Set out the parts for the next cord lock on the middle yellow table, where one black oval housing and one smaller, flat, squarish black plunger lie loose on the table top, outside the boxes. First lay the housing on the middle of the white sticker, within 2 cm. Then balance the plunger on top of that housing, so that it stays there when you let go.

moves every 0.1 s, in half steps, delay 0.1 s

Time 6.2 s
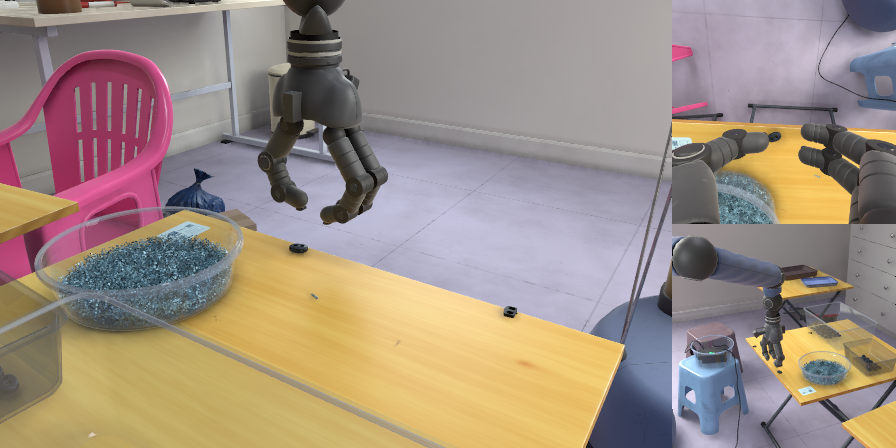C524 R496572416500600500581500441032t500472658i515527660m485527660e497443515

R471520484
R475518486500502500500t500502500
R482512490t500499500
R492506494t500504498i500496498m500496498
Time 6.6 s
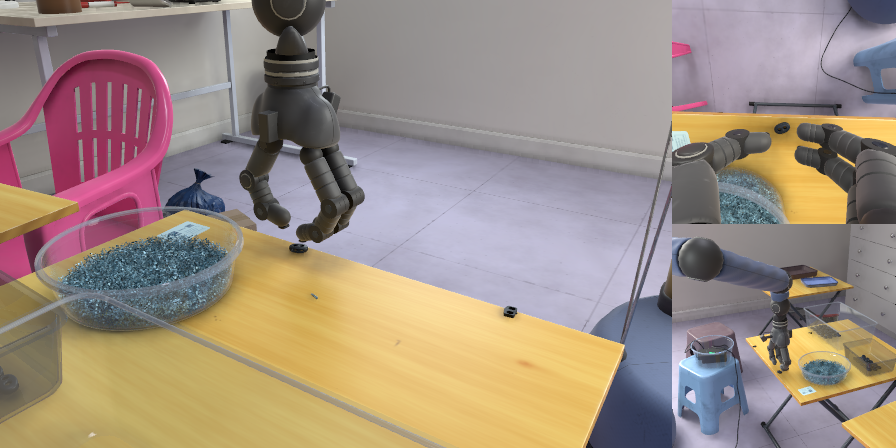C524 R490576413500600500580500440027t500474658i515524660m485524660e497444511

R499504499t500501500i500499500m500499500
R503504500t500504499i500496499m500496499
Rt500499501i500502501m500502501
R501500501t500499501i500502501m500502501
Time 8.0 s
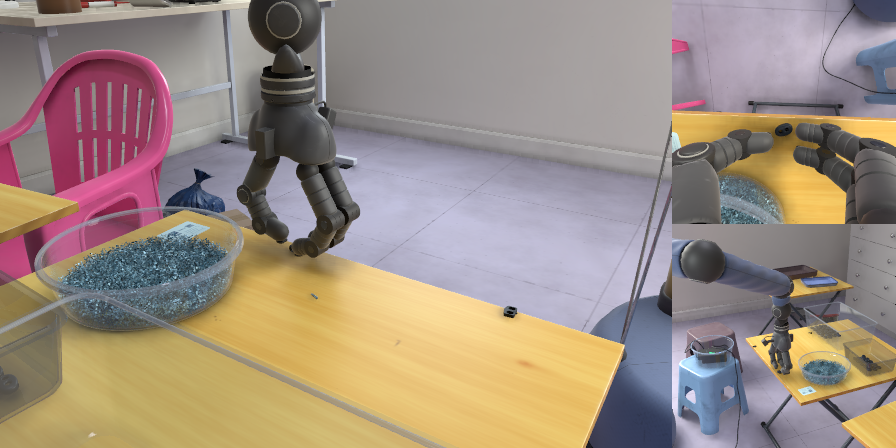C524 R490580413500600500580500440024t500476658i515522660m485522660e496446510

R501508501e500522503
R501508501e500520497
R503504500
hold
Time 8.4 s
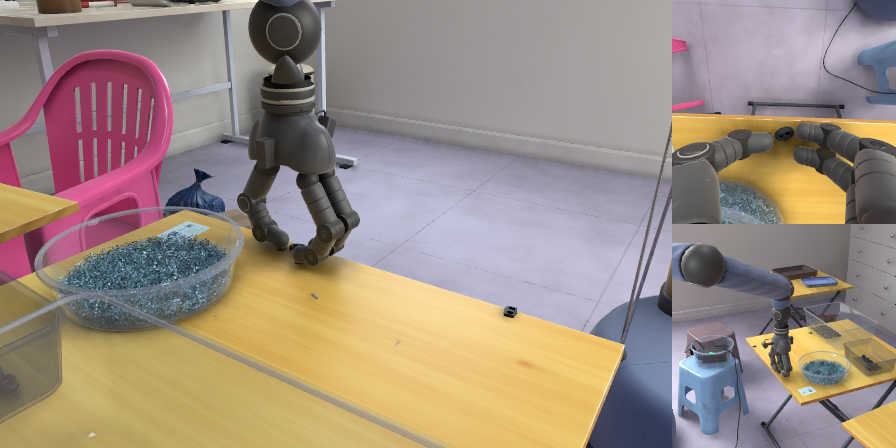C524 R490583413500600500580500440024t500476658i515522660m485522660e496449510

hold
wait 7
Rt500504500i500495500m500495500
hold
Rt500504500i500495500m500495500
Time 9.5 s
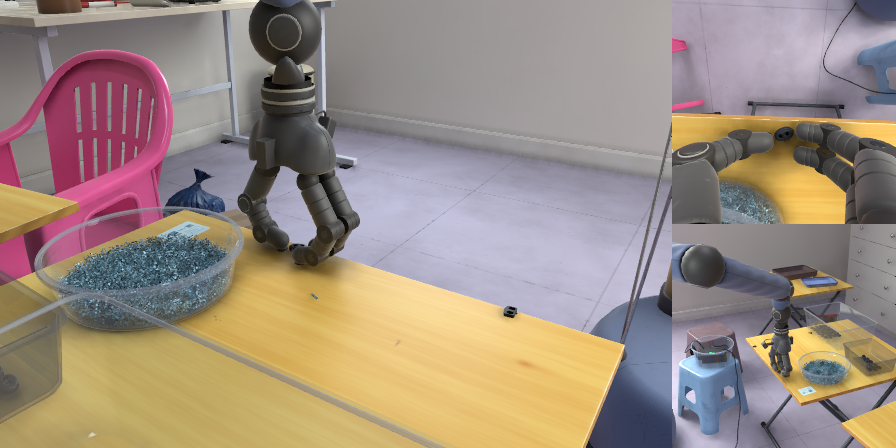C524 R490583413500600500580500440019t500478658i515520660m485520660e496449510

Rt500503500i500495500m500495500
R501498501t500498500i500500501m500495500
Ri500501500m500495500
Rm500495500
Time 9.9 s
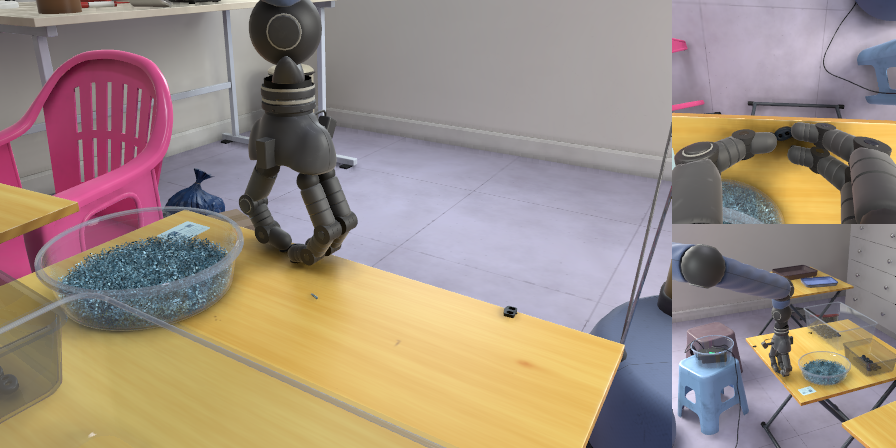C524 R490583413500600500580500440014t500479658i515517660m485514660e496449510

Rm500495500
Rm500495500
R503498500t500502500i500499500m500500499
Rt500504499i500497499m500500499
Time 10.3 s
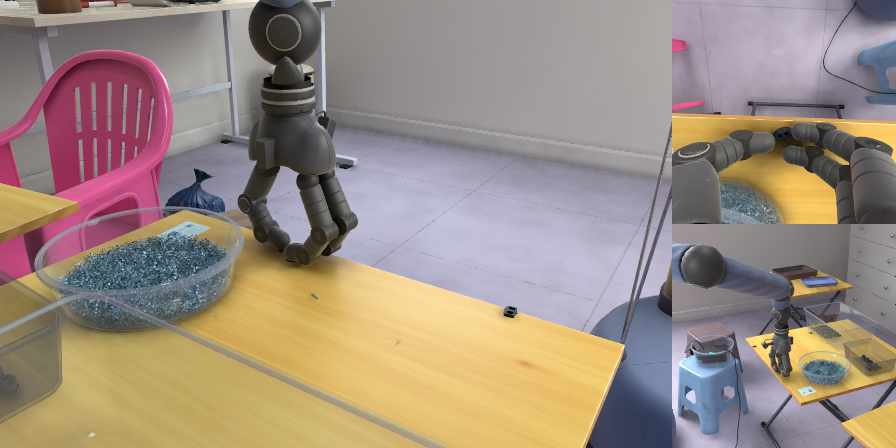C524 R490583413500600500580500440013t500478658i515518660m485508660e496449510

Rt500504499
hold
R501500501
hold
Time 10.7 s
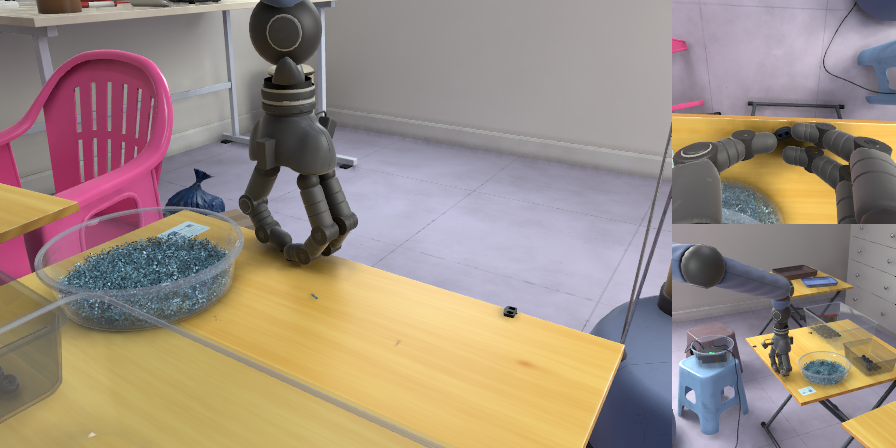C524 R490583413500600500580500440010t500480658i515517660m485509659e496449510

hold
R503496500
R503492500
R501482501500494500500
R496468504500486500500
R481452510500480500500
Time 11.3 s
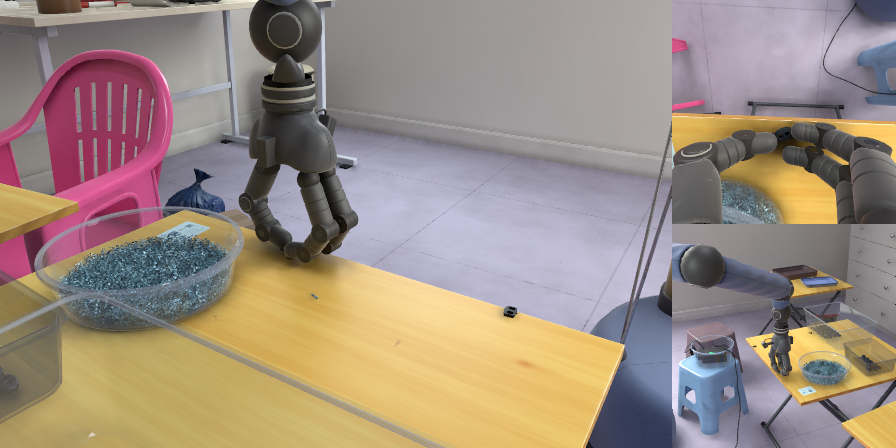C524 R490581414500600500582500443010t500480658i515517660m485509659e497448511

R463446519500474500500
R443456530500470500500
R426474539500468500500e505488526
R420488541501466501500
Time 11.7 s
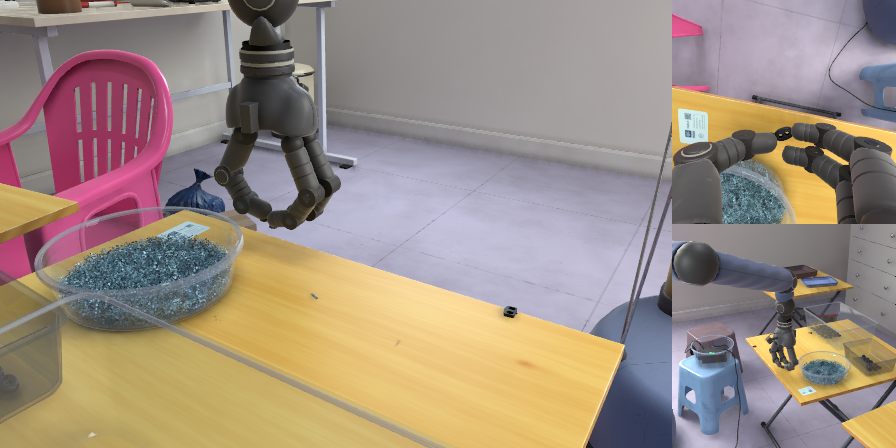C524 R480572418500600500592499460010t500480658i515517660m485509659e498445518

R417492541501466501500
R420498541501468501500
R420502539499468501500
R432510530499468501500
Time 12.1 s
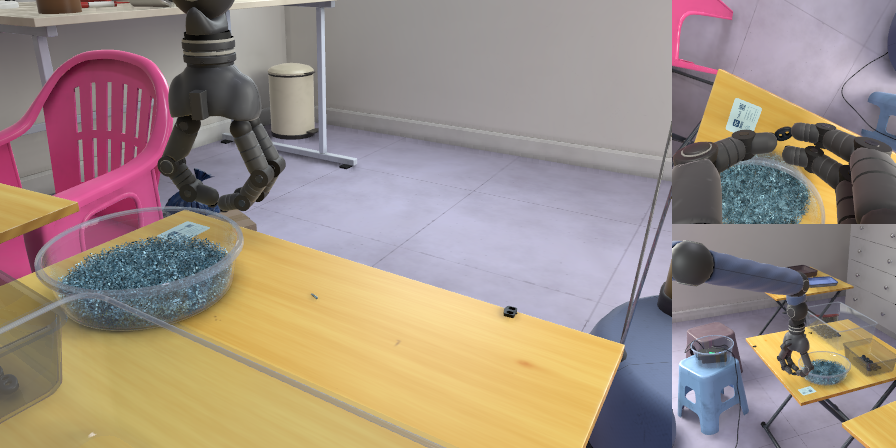C524 R463572427501600500599499483010t500480658i515517660m485509659e498446521

R445518521500470503500e497500486
R463526508500476503500
R480526500500484503500
R494520497501492501500
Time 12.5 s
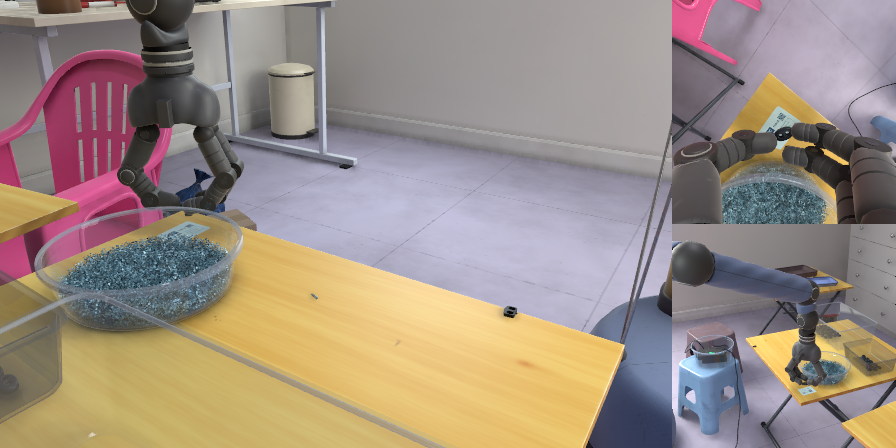C524 R452577430501600500600499503010t500480658i515517660m485509659e498446518

R501512496e496518487
R501504496e497522494
R501502499e499520501
R503500500
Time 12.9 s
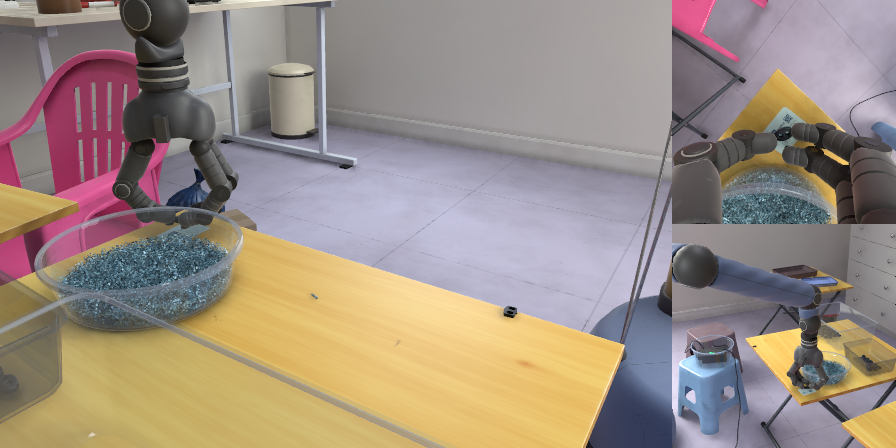C524 R451580429500600500600500505010t500480658i515517660m485509659e497449517

hold
hold
hold
hold
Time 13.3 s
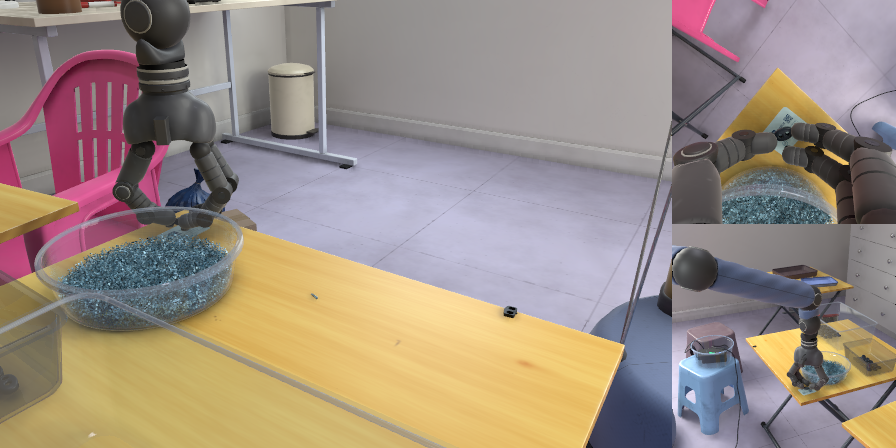C524 R452580429500600500600500505010t500480658i515517660m485509659e497449517

R503500497
R504504496
R503506497
R503506500
R503504500
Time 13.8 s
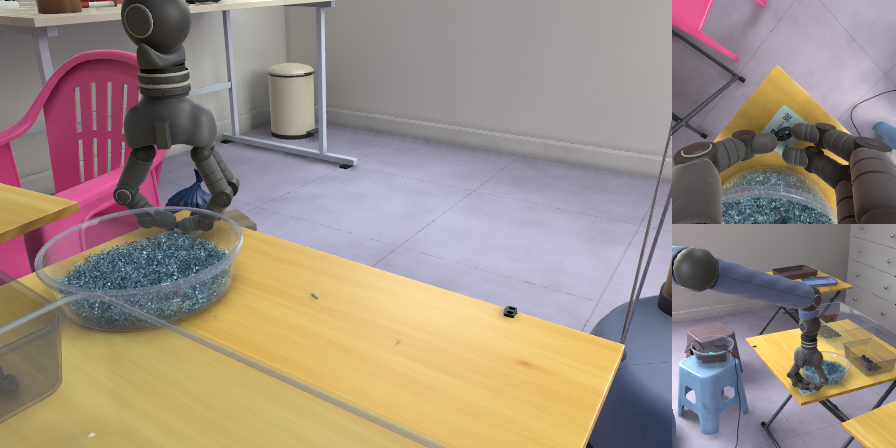C524 R452581429500600500600500505010t500480658i515517660m485509659e497450516

R503502500
R503502500
R503502500
R501496501
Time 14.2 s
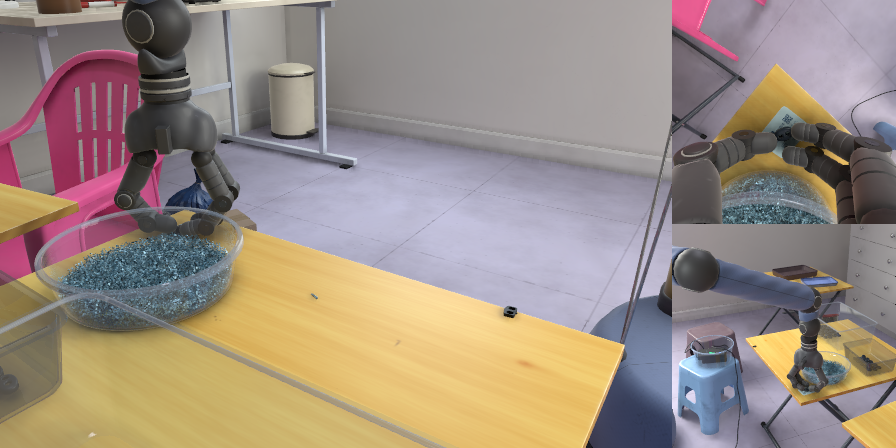C524 R452583429500600500600500505010t500480658i515517660m485509659e497450516

hold
hold
hold
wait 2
R501496499t500502500
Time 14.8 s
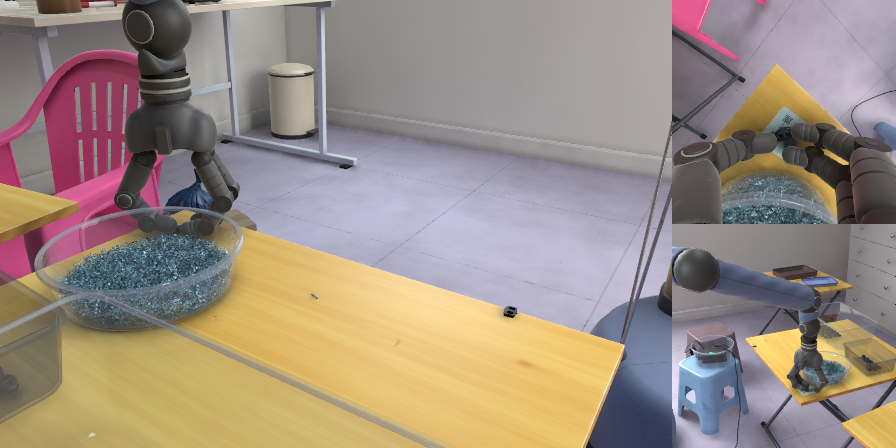C524 R452583429500600500600500505010t500480658i515517660m485509659e497450516

Rt500501500i500499500
Rt500499500i500501500
Rt500498500i500502500m500502500
Rt500496500i500504500m500504500
Rt500495500i500505500m500505500
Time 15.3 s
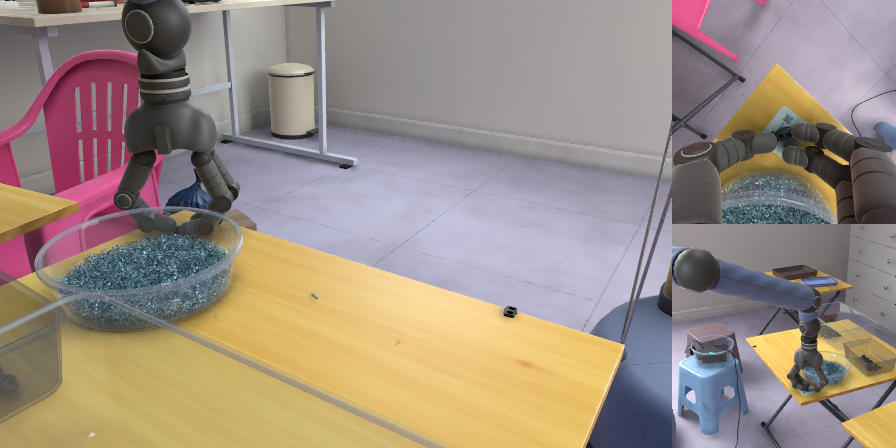C524 R452583429500600500600500505012t500479658i515519660m485510659e497450516

R503496500t500498500i500502500m500510501
Rm500509501
Rt500501500
hold
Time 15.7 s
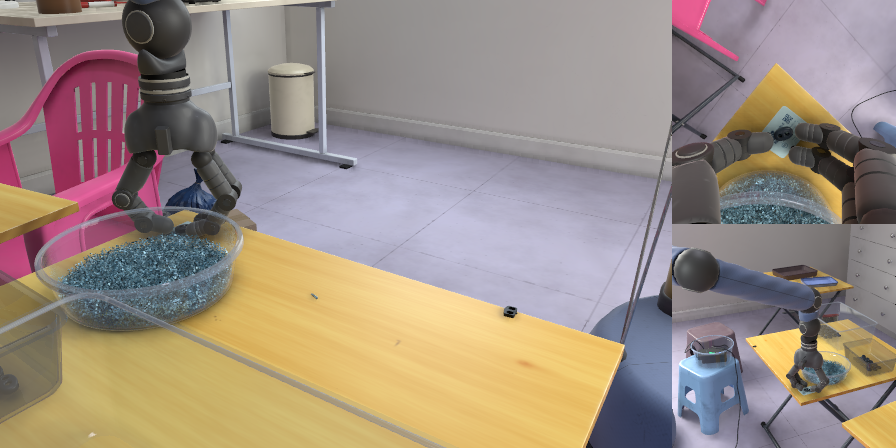C524 R452583429500600500600500505022t500476658i515522660m485519660e497450516

hold
R501492501
R501486501
R503466503
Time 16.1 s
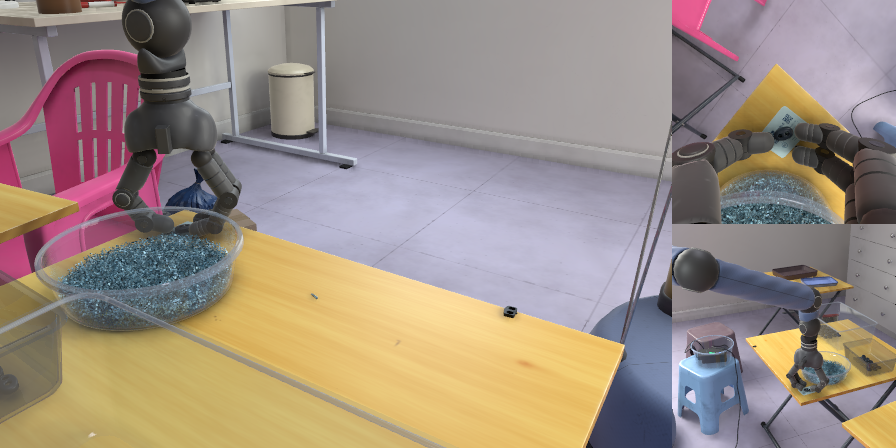C524 R452582429500600500600500505022t500477658i515521660m485521660e497450517

R504444504
R511418503500504500500
R523402497500508500500
R550412479500516500500e504474513
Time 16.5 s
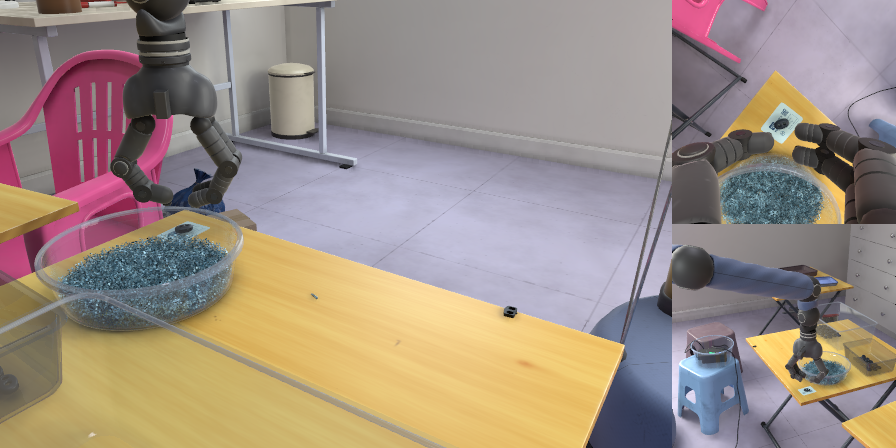C524 R454567429500600499600500502022t500477658i515521660m485521660e498446522

R575438463500522500500
R593466449501526499500
R598486443501528499500
R603496439501530499500e492498457
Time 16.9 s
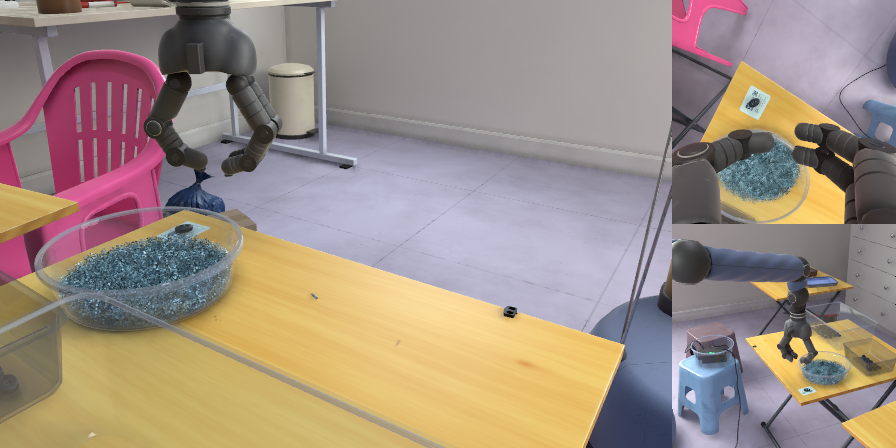C524 R471558419499600499599501484022t500477658i515521660m485521660e498444520

R604498441501530499500e492494452
R603498442500528497500e494494450
R601498443499528499500
R601496443499528499500
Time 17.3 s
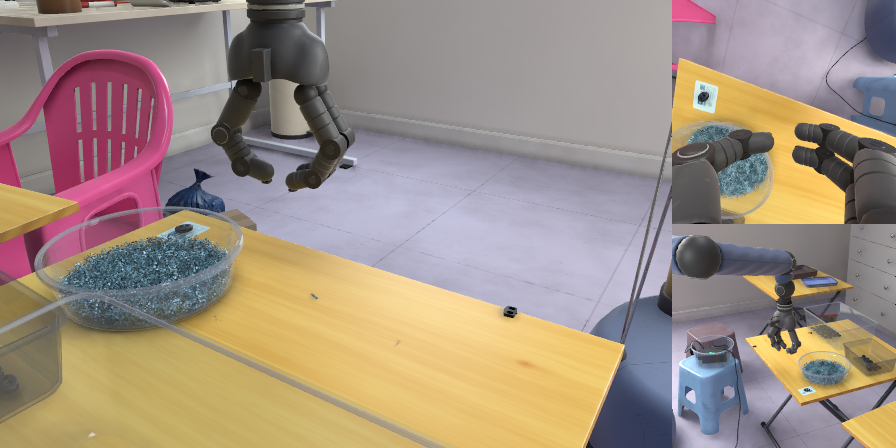C524 R493559407499600500593501463022t500477658i515521660m485521660e497442510

R601496440499528499500e495490435
R600498442500528497500e498472424
R601496440499528499500e500476425
R604498443499528499500e501494424
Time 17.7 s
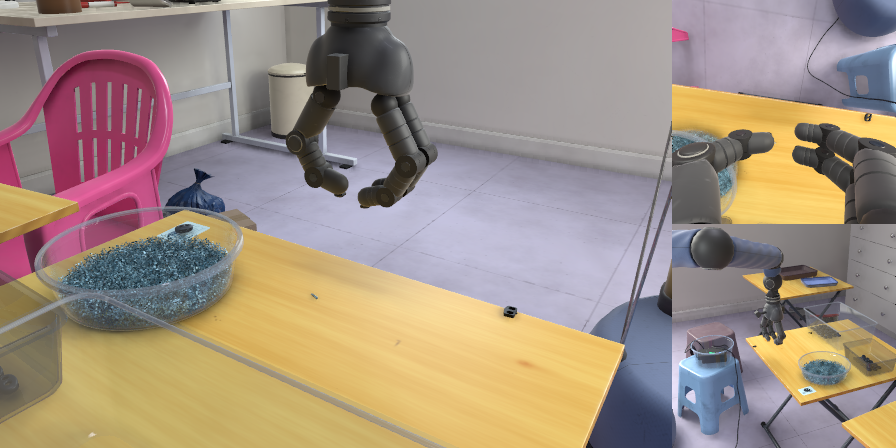C524 R514559395499600500584501445022t500477658i515521660m485521660e497438495

R601498443499528499500e502500422
R601500440500528497500e505502414
R600502442499526499500e508506414
R590522449500522500500e508520417
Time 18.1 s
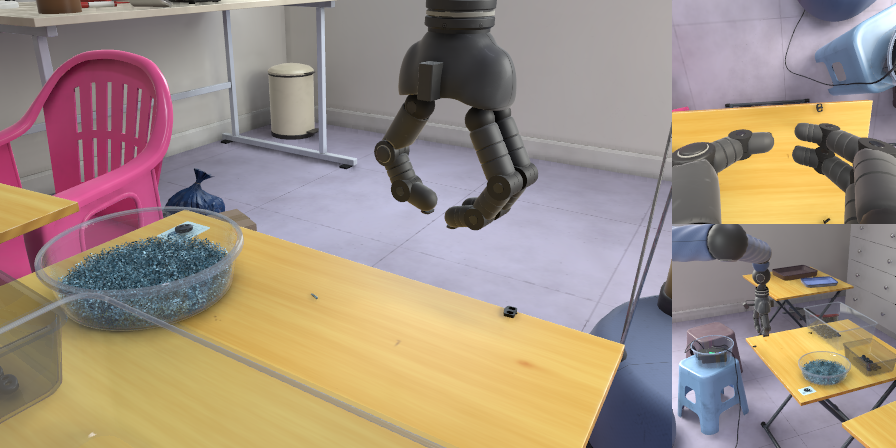C524 R535559382499600500571500429022t500477658i515521660m485521660e498437476

R578546457499516499500e509532424
R551562472499510499500e506538446
R526558486499504499500
R509540497
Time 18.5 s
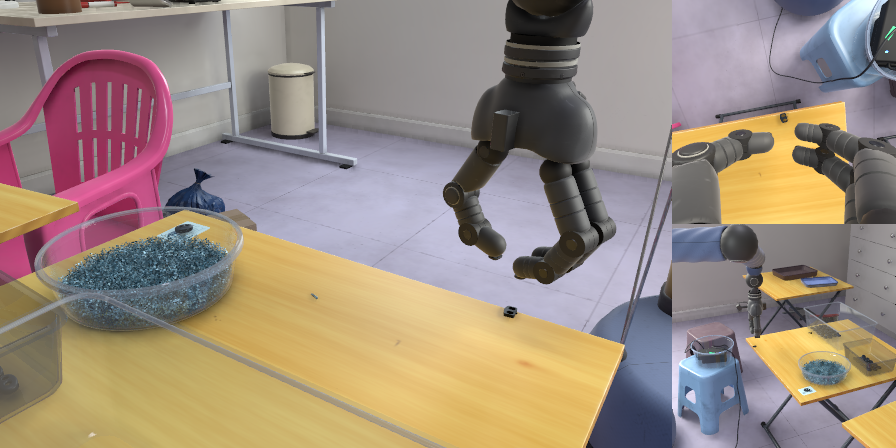C524 R546571376500600500565500424022t500477658i515521660m485521660e500443463

R501526501
R500514500
R501510501
R503506500
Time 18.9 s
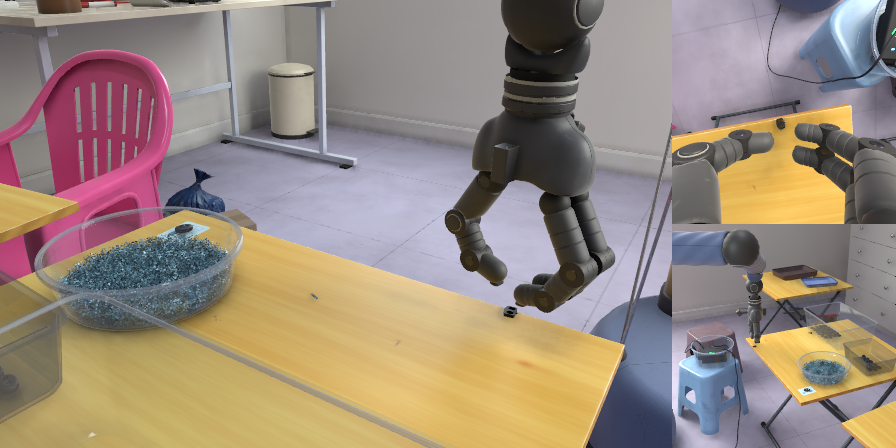C524 R546575376500600500565500424022t500477658i515521660m485521660e499447463

R501504501
R500502500
R500502500
hold
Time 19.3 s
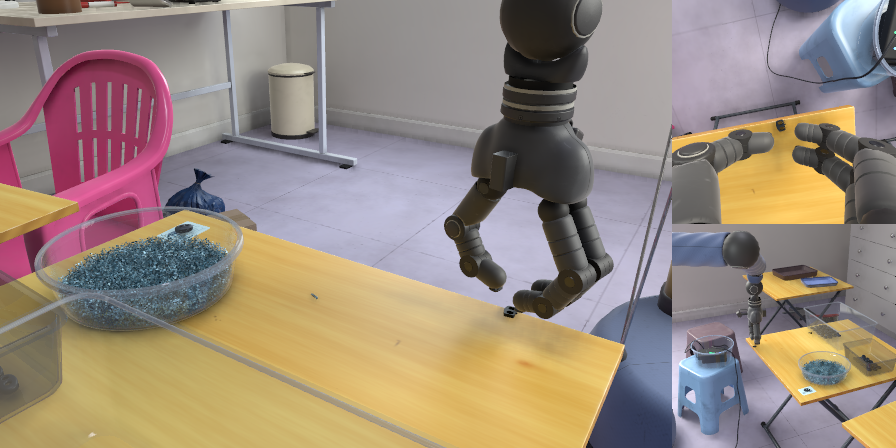C524 R546577376500600500565500424022t500477658i515521660m485521660e499447463

R503498500
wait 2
Rt500503500i500498500m500498500
R500500503500502500500t500502500i500499500m500499500
R499504504500506500500t500502500i500499500m500499500
R500508506500508500500
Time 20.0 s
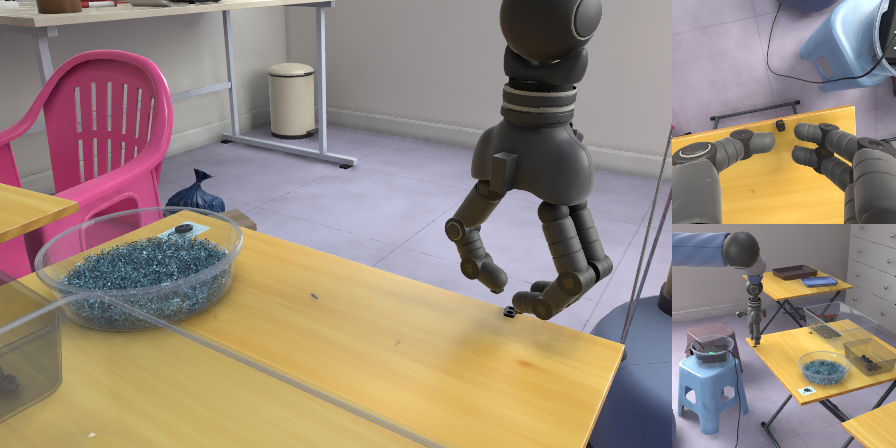C524 R546577376500600500564500423019t500479658i515520660m485520660e499448463

R501508504500506500500t500502499i500498499m500498499
R500508503500504500500t500499500i500500501m500499500
R500508503t500501500i500499500m500499500
R501508501500502500500t500501500i500499500m500499500
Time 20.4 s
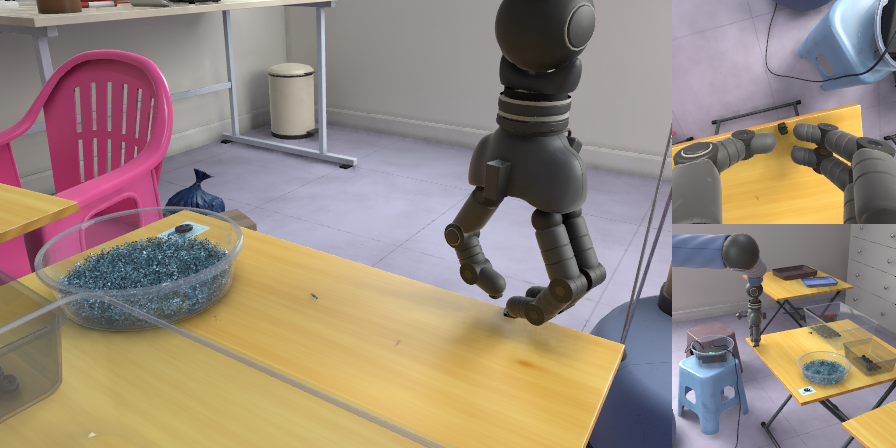C524 R546579377500600500561500421017t500479658i515520660m485519660e499450463

R503508500t500500501i500499500m500500501
R503508500t500501500i500498500m500498500
R501508501t500499500i500499500m500499500
R500506500t500502499i500498499m500498499
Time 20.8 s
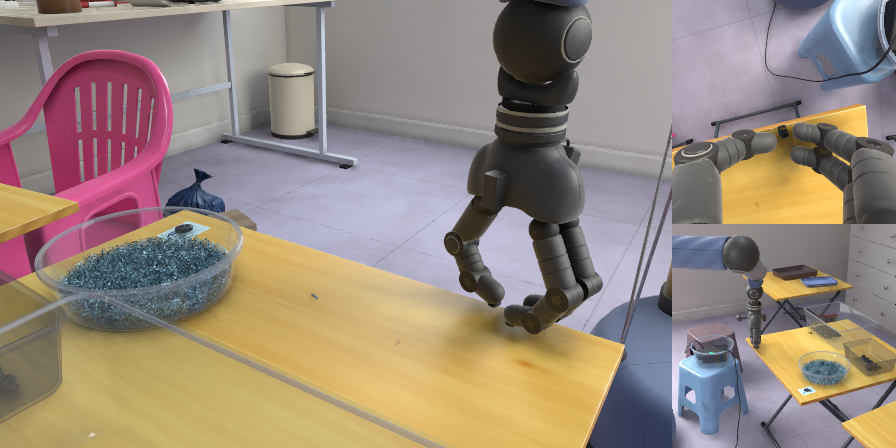C524 R546582377500600500560500420015t500480658i515518660m485518660e499451463

R500504500t500501500i500499500m500499500
R503504500t500502499i500498499m500498499
R503504500t500500501i500500501m500500501
R501496501m500501501
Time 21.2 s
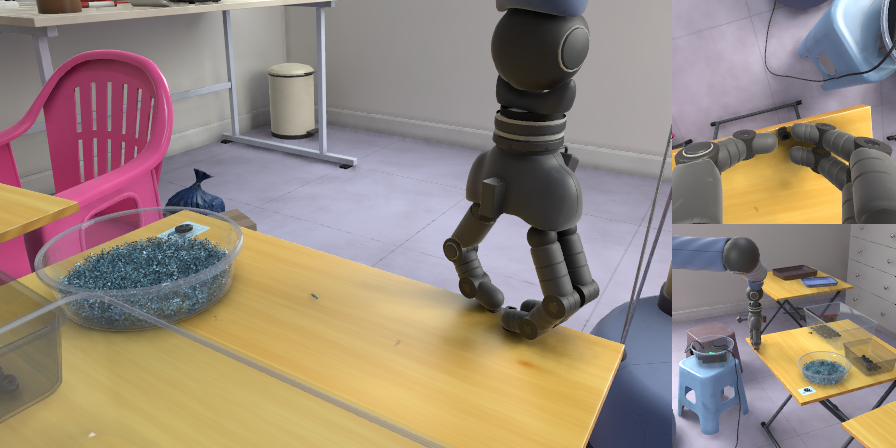C524 R546583377500600500560500420012t500482657i515517659m485516659e499452463

hold
hold
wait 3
Rt500505500i500495500m500495500
R503500500
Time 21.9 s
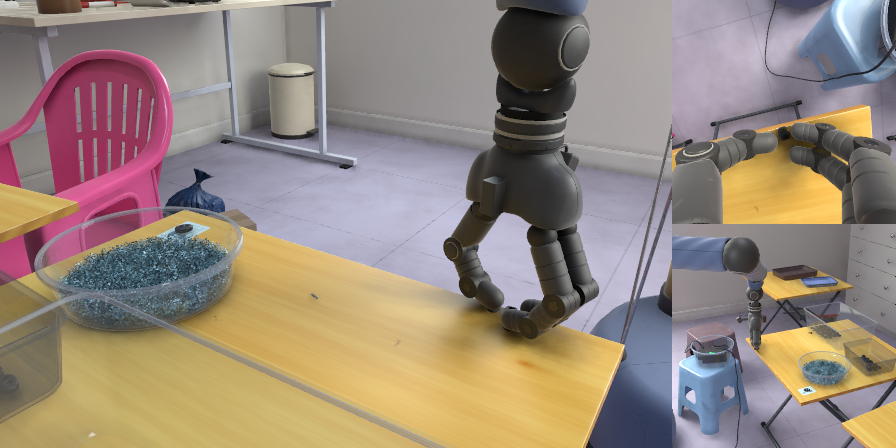C524 R546583377500600500560500420013t500481659i515517660m485517660e499452463

Rt500505500i500495500m500495500
Rt500504500i500495500m500495500
R501498501t500498500i500499500m500495500
Rm500495500
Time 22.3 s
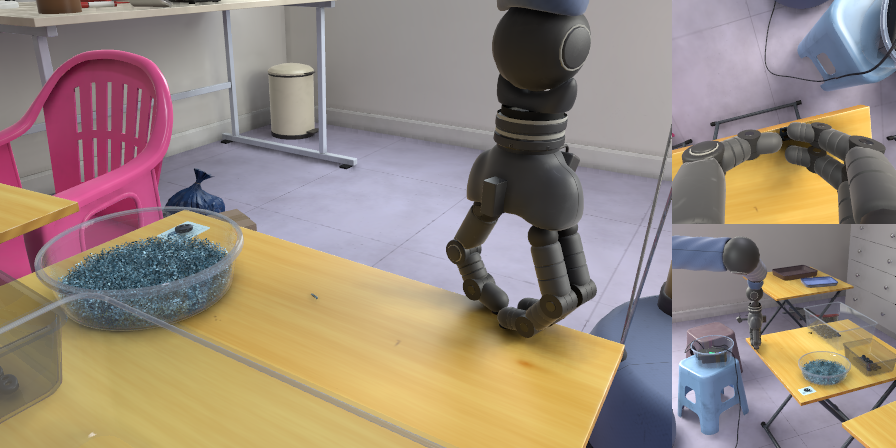C524 R546583377500600500560500420003t500486659i515513661m485511660e499452463

Rt500501499i500498499m500500499
Rt500503499i500497499m500500499
hold
Rt500503499
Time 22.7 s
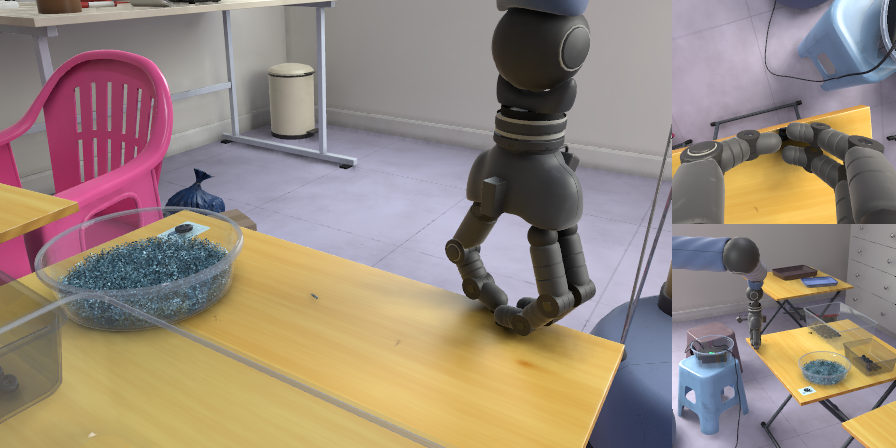C524 R546583377500600500560500420002t500486659i515512660m485508659e499452463

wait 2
R503494500
R500488500
R497470503500494503500
R489454508500488503500
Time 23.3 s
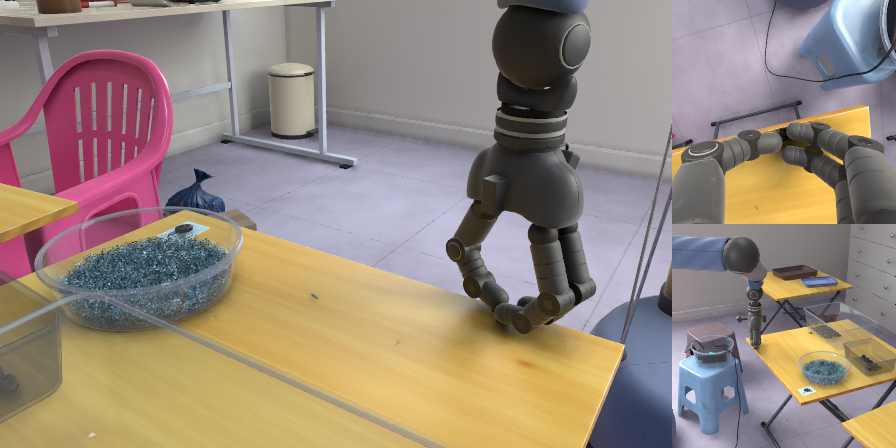C524 R545581377500600500561500420002t500486659i515512661m485508659e499451464

R464444524500482500500
R436448540501478499500e489470572
R417464550500474500500e489476586
R410480554500472500500e492488586
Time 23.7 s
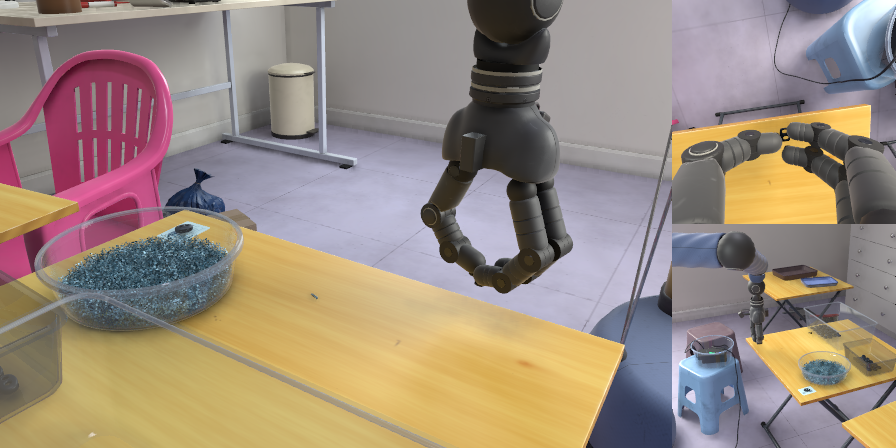C524 R536571383500600500571500430002t500486659i515512661m485508659e497444477

R407490557501470501500e493498582
R409490555501472501500e496498576
R407490557501472501500e498498578
R409492558501472501500e500500572
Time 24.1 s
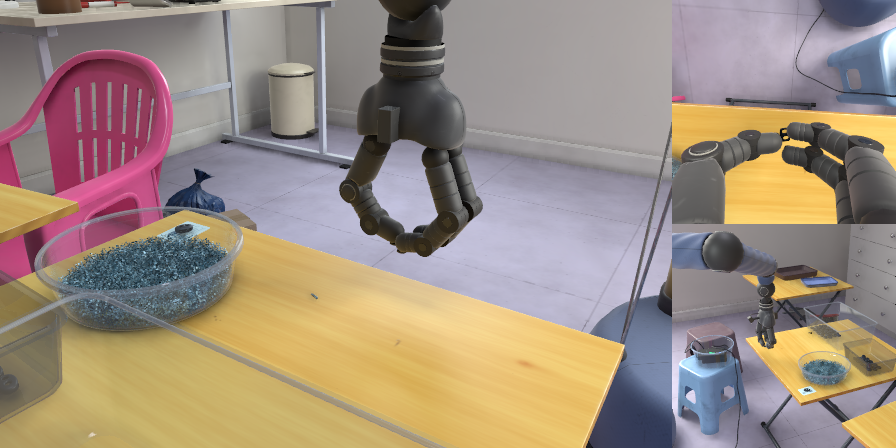C524 R516569394500600500584500446002t500486659i515512661m485508659e496443495

R407490557500470503500e502500571
R409490555500470503500e503502567
R407490557501472501500e505500557
R407492557501472501500e505504551
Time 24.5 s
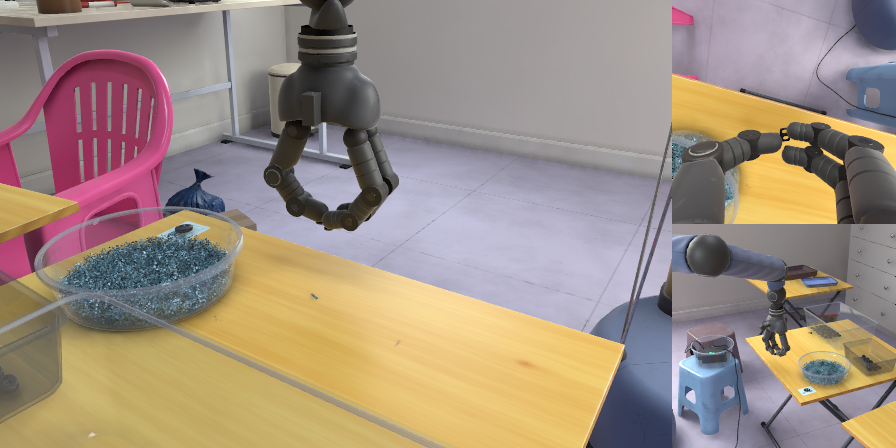C524 R496568407500600499594500466002t500486659i515512661m485508659e497443509

R407490557501472501500e505506545
R409490558501472501500e505504540
R407492557500472503500e507502538
R409490555500470503500e505502528
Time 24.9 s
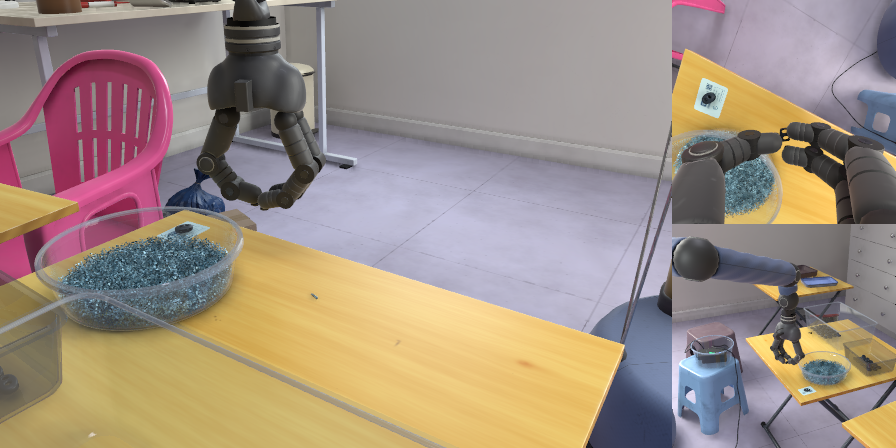C524 R476567419501600500599499486002t500486659i515512661m485508659e498443519

R412490553500470503500i500496498e504504521
R415492547500472503500e503500514
R432502533500474503500
R449506516501474501500
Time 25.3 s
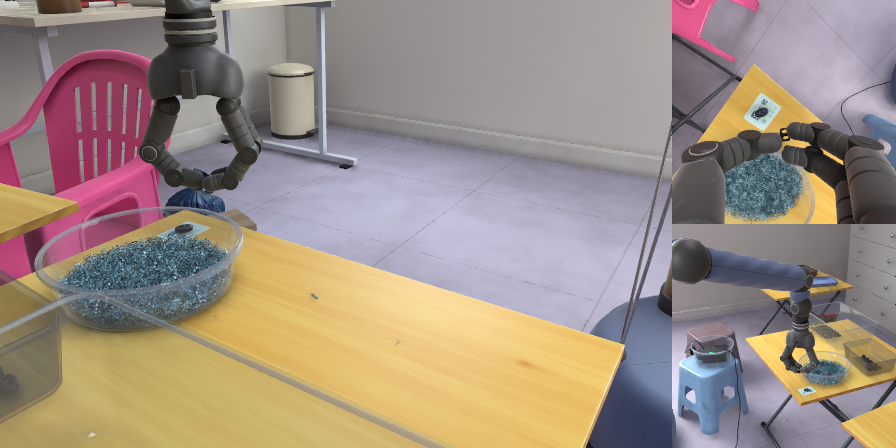C524 R457566429500600499600500507002t500486659i515512661m485508659e499443523

R475510503503478503500
R493510496500486503500
R503508497500492503500
R503506500
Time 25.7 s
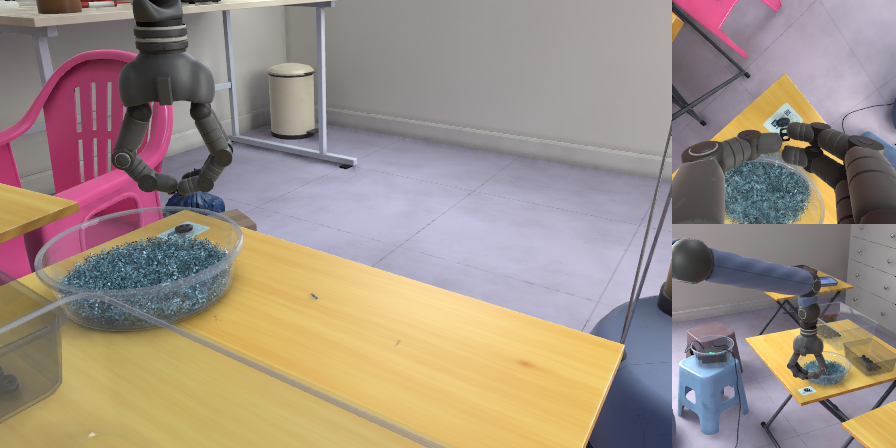C524 R452569430500600500598500520002t500486659i515512661m485508659e498444520

R501506499500500500500
R501506499
R503504500
R503502500
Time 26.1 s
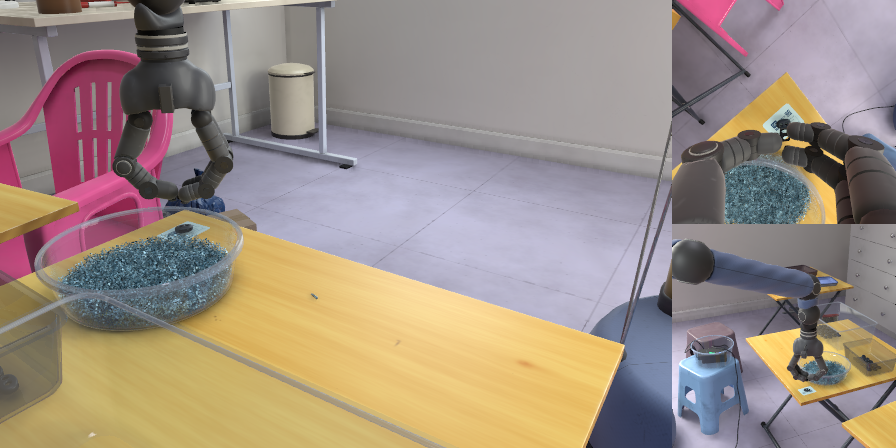C524 R452571430500600500598500521002t500486659i515512661m485508659e498444520

R503500500
R503500500
hold
hold
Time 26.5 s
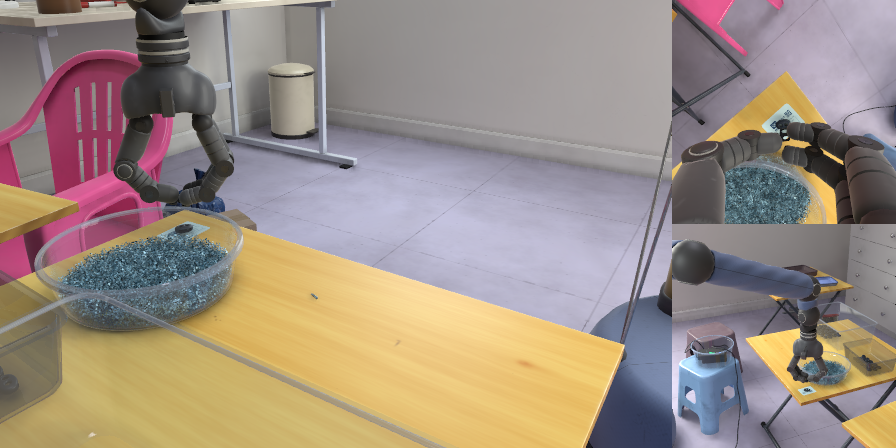C524 R452572430500600500598500521002t500486659i515512661m485508659e498445519

hold
R500498500
R500502500
R500514500
R503524500
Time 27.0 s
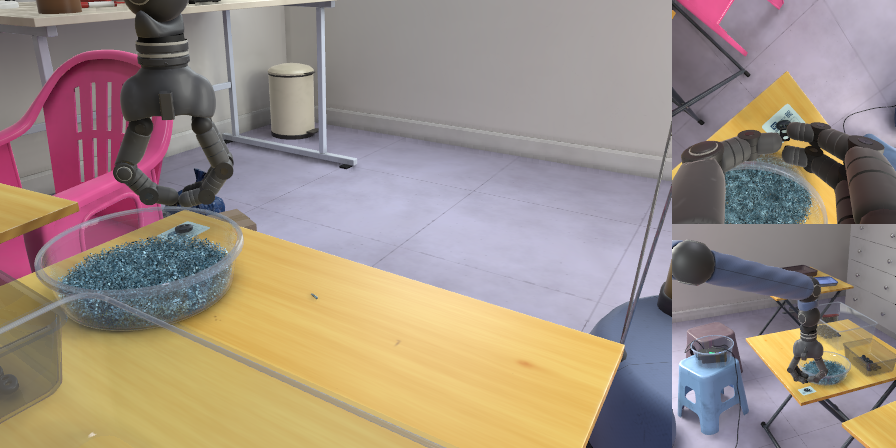C524 R452574430500600500598500521002t500486659i515512661m485508659e498445519

R503528500
R500524500
R500516500
R501510501
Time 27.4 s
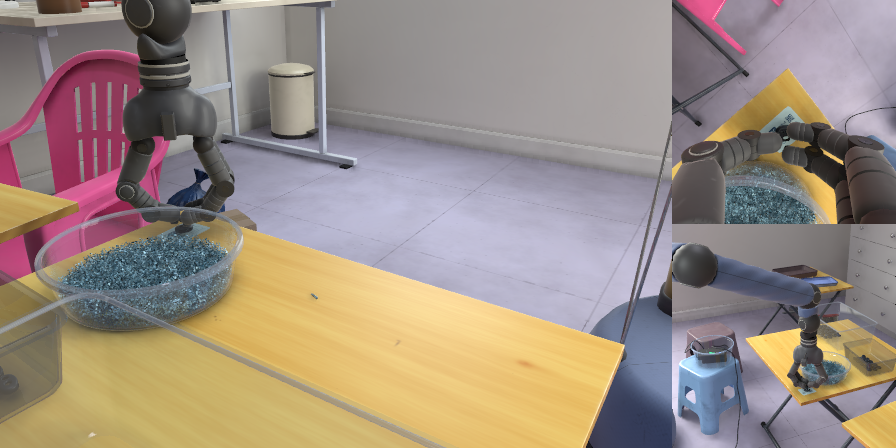C524 R452580430500600500598500521002t500486659i515512661m485508659e497447517

Re499514499
R501500501
hold
Ri500495497
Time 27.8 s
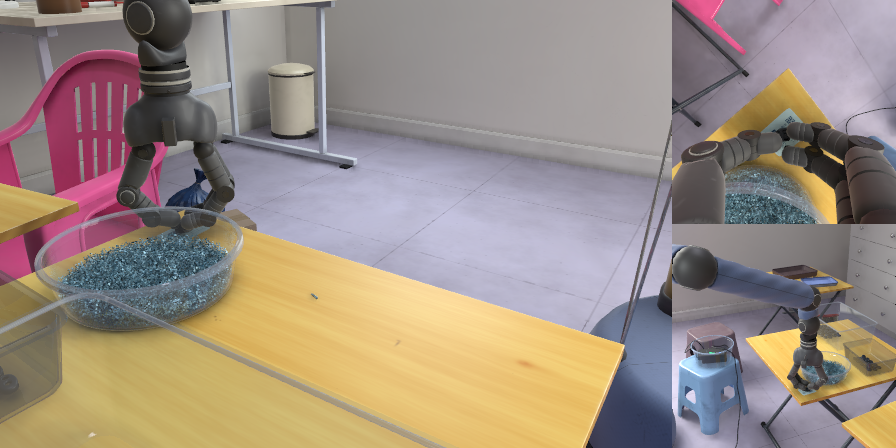C524 R452581430500600500598500521002t500486659i515512661m485508659e497449517

hold
hold
Rt500501500i500498499
Rt500500499i500500501
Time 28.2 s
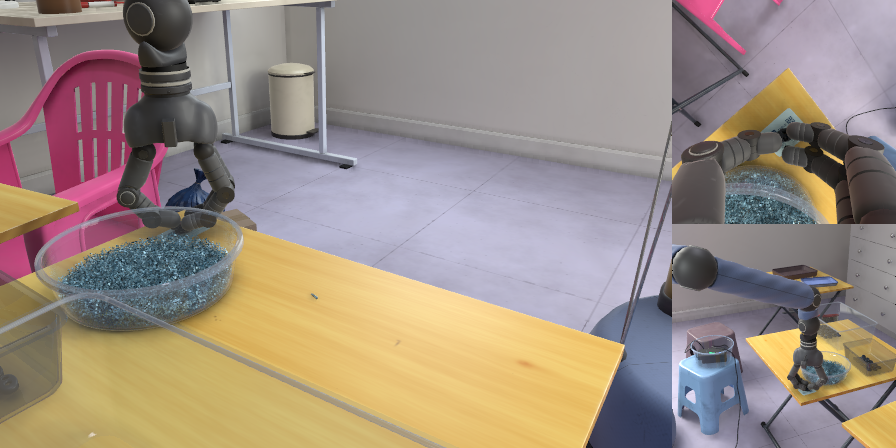C524 R452581430500600500598500521002t500486659i515512660m485508659e497449517

Rt500499500i500502500m500502500
Rt500497500i500503500m500503500
Rt500495500i500505499m500508500
Rm500507501
